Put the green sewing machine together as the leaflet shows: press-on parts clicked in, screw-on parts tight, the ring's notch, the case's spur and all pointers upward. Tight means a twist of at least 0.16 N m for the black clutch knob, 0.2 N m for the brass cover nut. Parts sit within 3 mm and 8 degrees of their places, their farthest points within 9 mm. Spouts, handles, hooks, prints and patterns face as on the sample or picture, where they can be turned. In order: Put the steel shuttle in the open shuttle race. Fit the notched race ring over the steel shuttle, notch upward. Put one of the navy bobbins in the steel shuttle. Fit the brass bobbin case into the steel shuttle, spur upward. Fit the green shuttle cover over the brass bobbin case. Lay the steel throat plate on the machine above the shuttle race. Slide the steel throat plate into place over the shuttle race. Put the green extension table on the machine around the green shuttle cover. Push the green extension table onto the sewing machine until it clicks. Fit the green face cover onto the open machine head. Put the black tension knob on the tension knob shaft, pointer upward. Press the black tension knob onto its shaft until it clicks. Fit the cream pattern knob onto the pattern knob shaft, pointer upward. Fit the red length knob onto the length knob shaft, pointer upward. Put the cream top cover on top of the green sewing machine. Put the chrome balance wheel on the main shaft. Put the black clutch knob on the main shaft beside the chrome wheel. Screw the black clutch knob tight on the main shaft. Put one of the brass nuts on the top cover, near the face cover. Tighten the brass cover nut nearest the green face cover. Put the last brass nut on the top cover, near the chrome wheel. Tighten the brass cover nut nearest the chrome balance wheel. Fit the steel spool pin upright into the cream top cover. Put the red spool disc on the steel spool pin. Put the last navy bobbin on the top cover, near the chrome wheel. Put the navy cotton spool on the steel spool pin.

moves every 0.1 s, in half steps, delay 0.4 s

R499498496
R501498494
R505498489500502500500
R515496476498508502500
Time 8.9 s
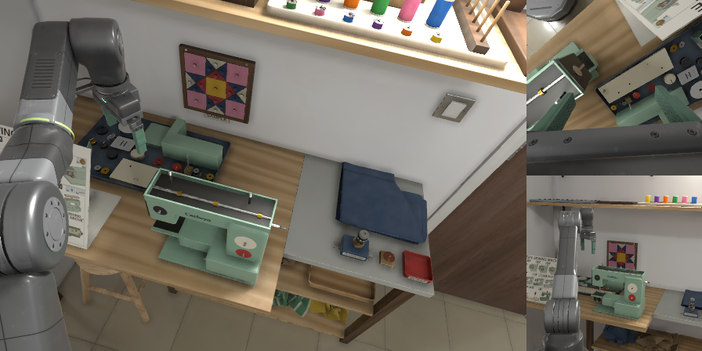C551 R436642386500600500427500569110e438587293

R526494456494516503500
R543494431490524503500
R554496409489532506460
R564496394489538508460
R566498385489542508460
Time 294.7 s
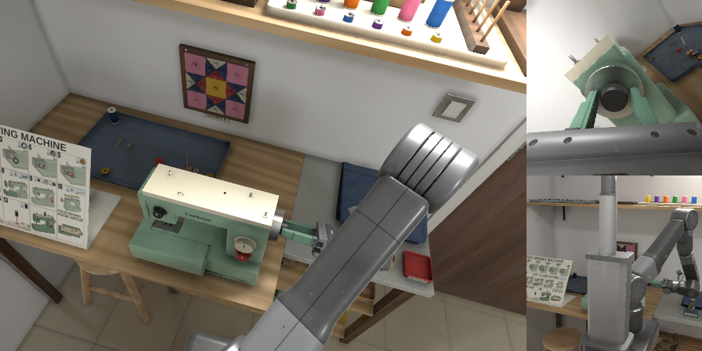C551 R531673350403499525523539589044e567582324

R498498497612500472500
R497498500611502470500
R497498500611502470500
R498498497614500471500
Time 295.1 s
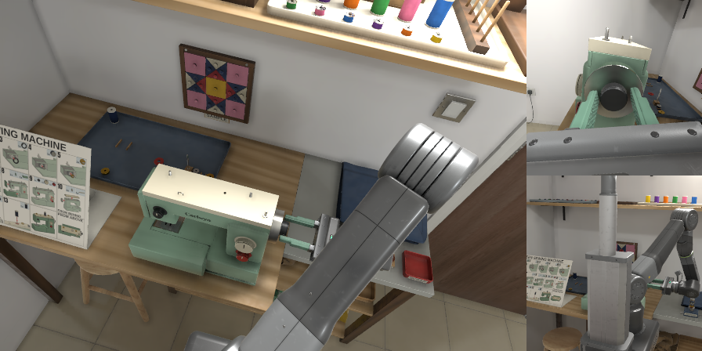C551 R531673350403500525524465591044e567582324

R498500497614500471500
R497500500611500470500
R497498500611500470500
R499498498612500472500
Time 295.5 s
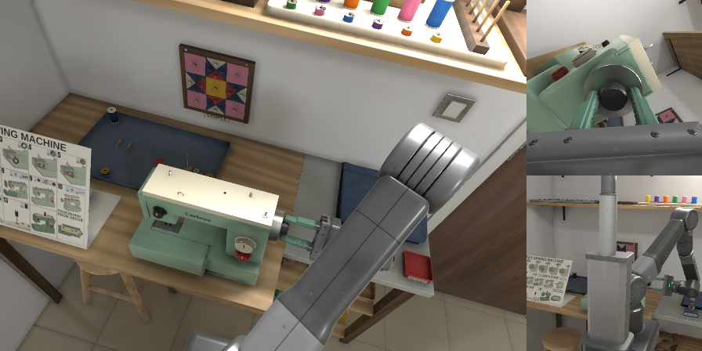C551 R531673350403500525506403523044e567582324

R498500497612500472500
R498500497611502470500
R496498498609502471500
R499498498599500474500
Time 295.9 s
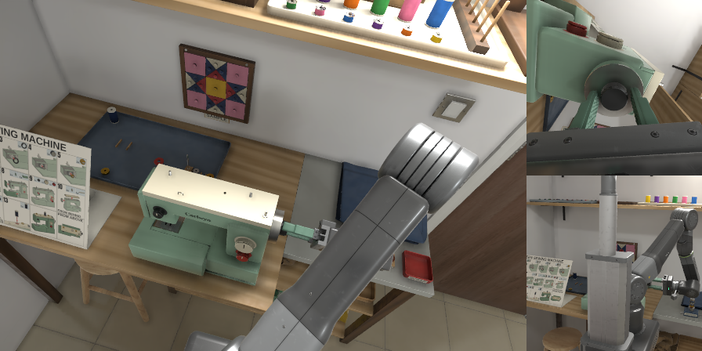C551 R531673350403500525486419443044e567582324

R499500498581500478494
R497498500547500486500
R496498498
R496498498502500499494
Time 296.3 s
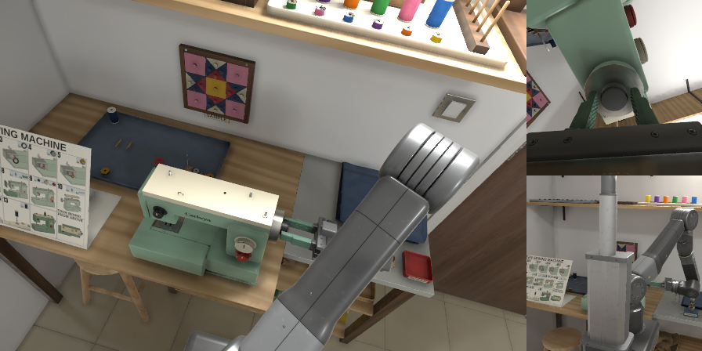C551 R531673350403499525475480405044e567582324

R499500498
R499500498500500500494
hold
hold
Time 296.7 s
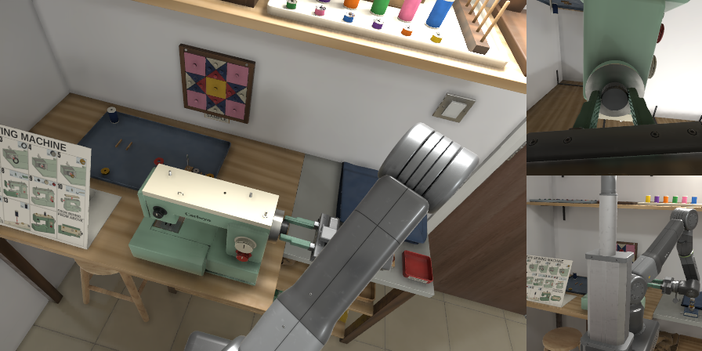C551 R531673350403500525476520405038e567582324

R499500498466500508500
R499500498432500517500
R499500498410500524500
R499500498395500528500
R499500498386500529500
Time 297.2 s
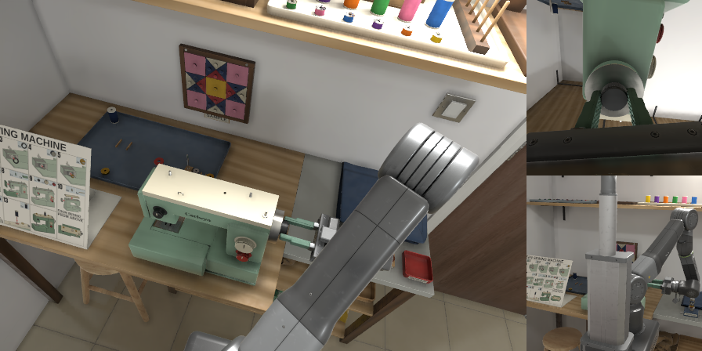C551 R531673350403500525475510404035e567582324

R499500498386500529500
R499498498386500529500
R498498497386498529500
R498498497388500531500
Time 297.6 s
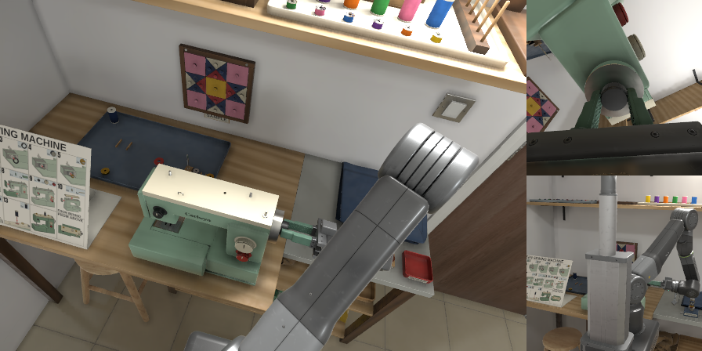C551 R531673350403500525480439424035e567582324

R498498497389500530500
R498498497389500530500
R498498497389500533500
R498498497389500533500
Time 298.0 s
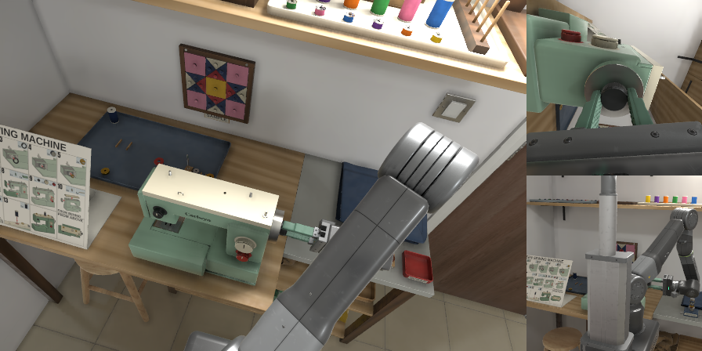C551 R531673350403501525499400497035e567582323

R499496498388500531500
R499496498389500530500
R499496498390500531500
R499496498390500531500
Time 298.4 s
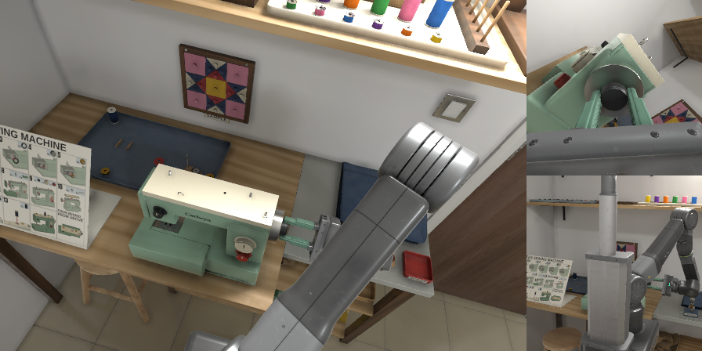C551 R531673350403500525516425564035e567582323

R499496498388502531500
R499496498386502529500
R499496498389500530500
R499496498389502530500
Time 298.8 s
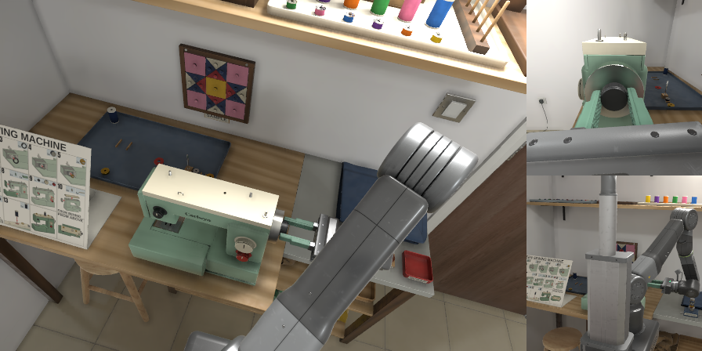C551 R531673350403500524524501597035e567582324

R499496498389502530500
R497498500389500530500
R497498500389500530500
R498498501388500531500
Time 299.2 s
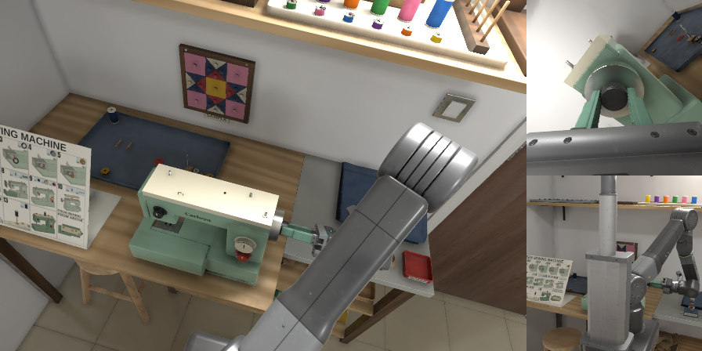C551 R531673350403500525516577562035e567582324

R500498500389500530500
R499498498402500527500
R499498498420500521510
R497498500454500513509
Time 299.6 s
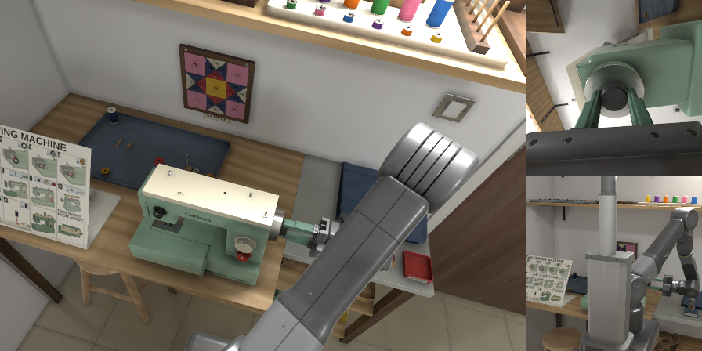C551 R531673350403500525496599484035e567582324

R497498500484502505500
hold
R499500498506500501500
R499500498531500494500
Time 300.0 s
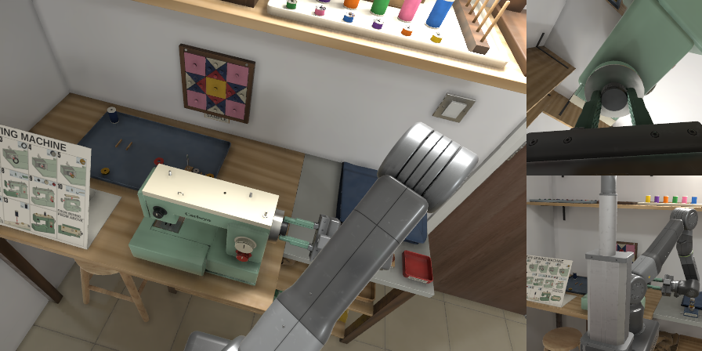C551 R531673350403500525482566427035e567582324

R499498498559500485500
R498498497583500477500
R496498498596500474500
R497500500602500475500
